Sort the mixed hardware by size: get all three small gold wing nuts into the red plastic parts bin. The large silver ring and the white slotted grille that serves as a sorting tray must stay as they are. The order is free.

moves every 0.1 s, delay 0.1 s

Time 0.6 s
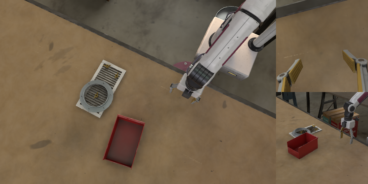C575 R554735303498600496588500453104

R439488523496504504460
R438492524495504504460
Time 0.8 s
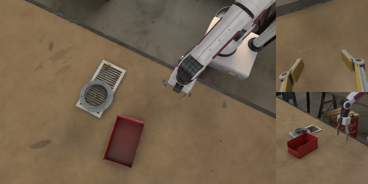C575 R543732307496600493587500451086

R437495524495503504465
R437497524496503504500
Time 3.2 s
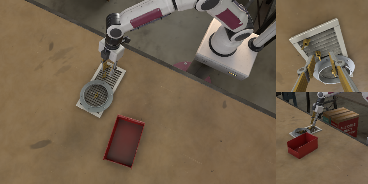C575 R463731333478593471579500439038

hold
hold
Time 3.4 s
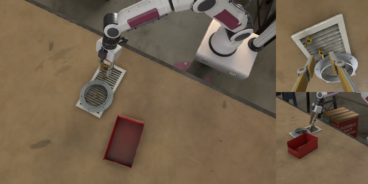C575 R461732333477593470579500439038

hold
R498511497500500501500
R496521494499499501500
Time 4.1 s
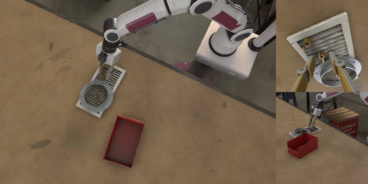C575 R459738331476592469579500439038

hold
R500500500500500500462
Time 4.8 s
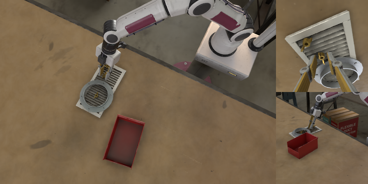C575 R458740331476592469579500439017

hold
hold
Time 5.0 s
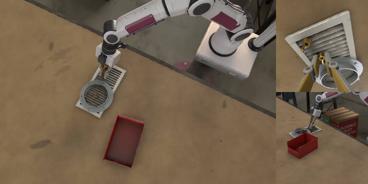C575 R459740331476592469579500439015

R502489501
R504476501500499501500
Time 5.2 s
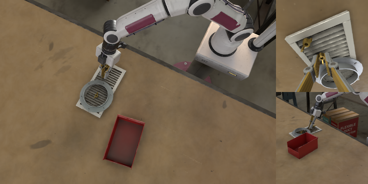C575 R459740331476592469579500439015

R509459497500499502500
R514451491501498502500
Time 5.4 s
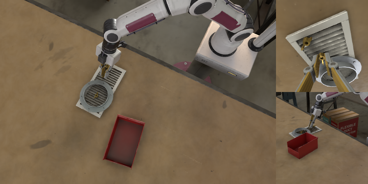C575 R459737331476592469579500439015

R520451478501498502500
R523456467501498502500
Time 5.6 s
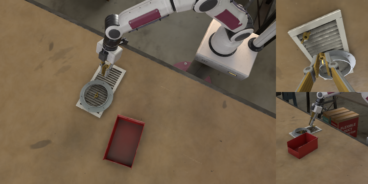C575 R461728330475592469580502440015

R526467456501497502500
R527476449
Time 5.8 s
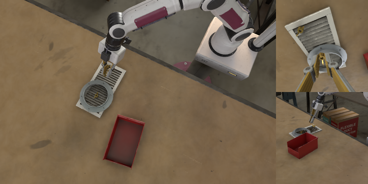C575 R465720325474592469581503441015

R527487444501497501500
R527493442501498501500
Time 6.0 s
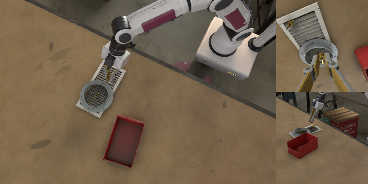C575 R470715316473591470582505442015

R526497441501497501500
R526499441501497501500
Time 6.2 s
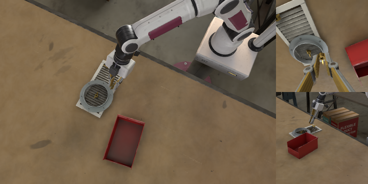C575 R475714306473592470582506444015

R526501441501497501500
R526500441501498502500
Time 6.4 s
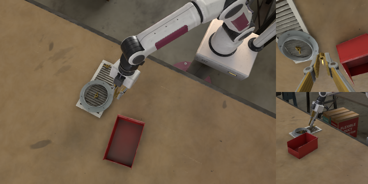C575 R480713296473592471583507445015

R526501441501498502500
R525501442500498502500
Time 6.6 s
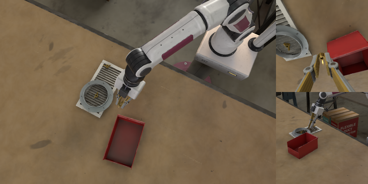C575 R484714285473592471584508446015

R523501447500498502500
R520500455500498502500
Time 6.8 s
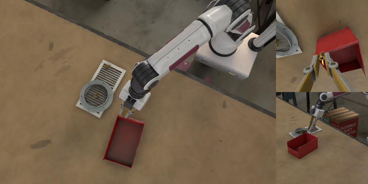C575 R489714275472592471584509447015

R513500471
hold
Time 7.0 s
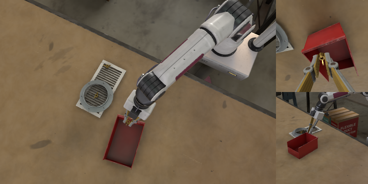C575 R493714267471591471585511448015

R501500497
hold
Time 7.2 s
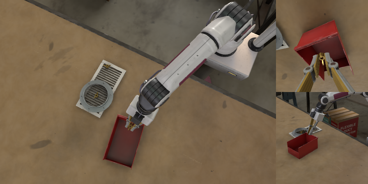C575 R494714263471591471585511449015

hold
R495515495
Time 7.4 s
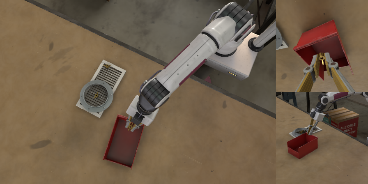C575 R494714263471591471585511449015

R490531490500500499500
R485547486
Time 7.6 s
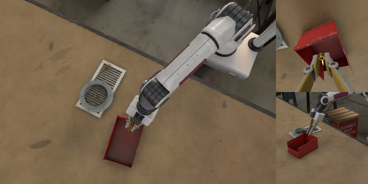C575 R494715263471591471585511449015

R483551484
R484550485
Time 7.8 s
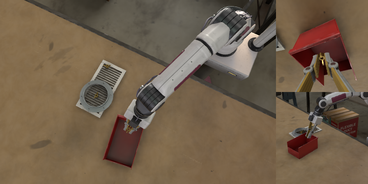C575 R492722260472592471585510449015

R486543486
R489533489
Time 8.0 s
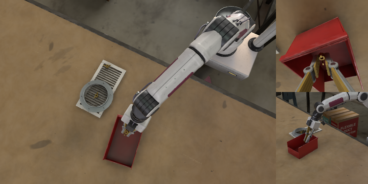C575 R489732258472592471585510449015

R492523492500500501513
R496513496
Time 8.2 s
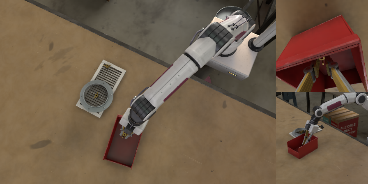C575 R487738255472592471585510449015

hold
hold
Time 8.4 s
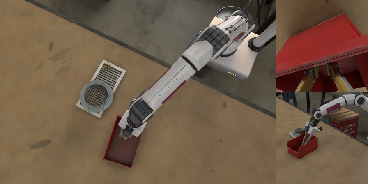C575 R486741254472591471585510449015

hold
hold
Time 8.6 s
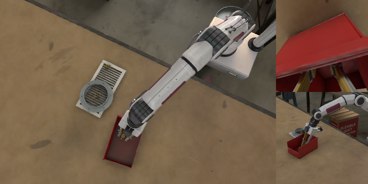C575 R486742254471591471585511449028

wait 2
R504485505
R509469510
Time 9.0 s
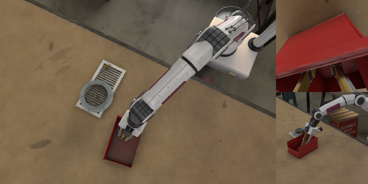C575 R486741254471591471585511449028

R514453515
R517448518500501499500
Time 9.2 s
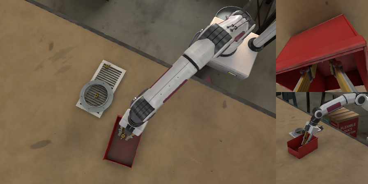C575 R487737256471591471585511449028

R515446524500506498500
R511451532500511497510
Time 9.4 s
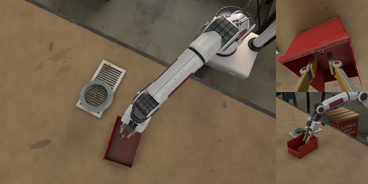C575 R489728259471591471585511448028

R501466543500515497500
R491482552500517497500
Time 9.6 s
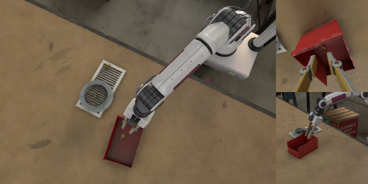C575 R492719264471591472582509444028

R483497558500518496500
R479505560500519496500
